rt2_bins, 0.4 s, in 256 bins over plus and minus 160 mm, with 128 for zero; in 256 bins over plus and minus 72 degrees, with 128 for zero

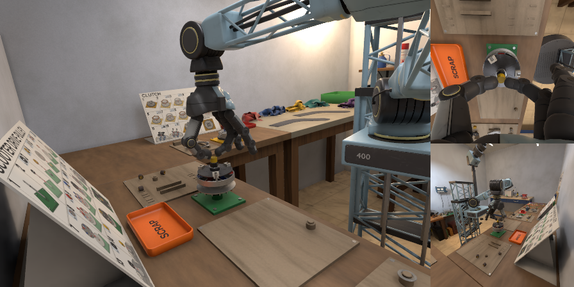R 540 -291 122, 0 0 -100, -98 20 0, 11, tips 0 -20 159, 30 103 172, 0 14 161, -30 103 172. Base. Camera 950 187 321, -64 -73 -26, -73 67 -9

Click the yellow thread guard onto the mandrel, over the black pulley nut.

0 128 128 141 128 128 128 202 128 120 127 128 143 118 128 138 127 128 142 119 128 128 128
